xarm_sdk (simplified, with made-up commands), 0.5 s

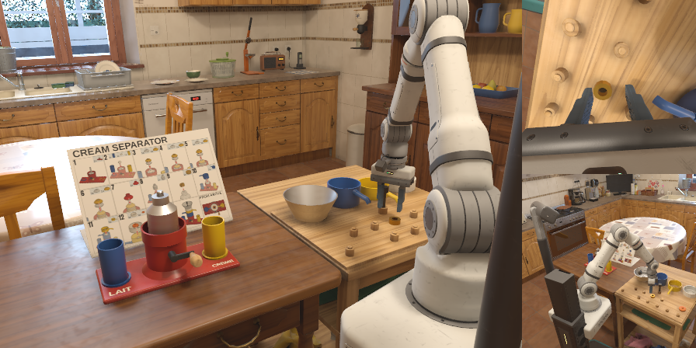R 423 -311 70, 0 1 -100, 95 32 0, 45. Base. Camera -256 676 582, 75 -57 -33, -61 -79 -3
arm.set_servo_cartesian([423.3, -310.5, 70.2, 180.0, -0.5, 108.4])
arm.set_gripper_position(350)
base.move(0.0, 0.0, 0.0)

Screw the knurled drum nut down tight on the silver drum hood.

arm.set_servo_cartesian([416.4, -331.0, 53.6, 180.3, -0.2, 108.8])
